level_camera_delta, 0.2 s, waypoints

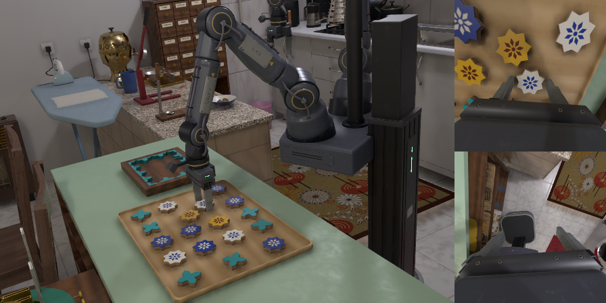R 181 377 1986, 0 100 0, 64 0 77, 110. L -144 669 1305, 0 100 0, -47 0 88, 67. Base. Camera 694, -4 36 93, 99 11 0

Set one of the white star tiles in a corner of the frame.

R500500500500500500500 L500500501500500500496 B500500500
